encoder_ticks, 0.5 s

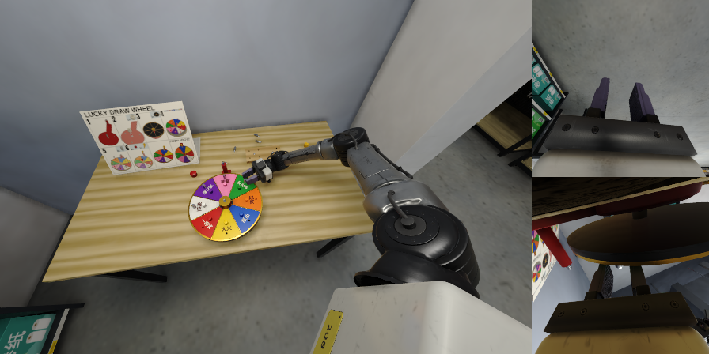R joints 44 61 -85 71 13 58 -136, 508 -365 80, 43 90 -8, -90 43 0, 28. L joints 80 74 -98 131 76 -79 -1, 360 330 187, 0 0 -100, -86 -51 0, 34. Torso joints 420. Base. Head -56 57. Camera 199 -58 737, 31 -46 -83, -83 -56 0
2549,2739,1082,2852,2193,2711,504,28,2957,2891,935,3543,2911,1150,2040,34,420,0,0,2048,1411,2692

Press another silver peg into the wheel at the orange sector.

2709,2851,993,3028,1992,2530,719,28,2957,2891,935,3543,2912,1150,2040,34,421,0,0,2048,1411,2692
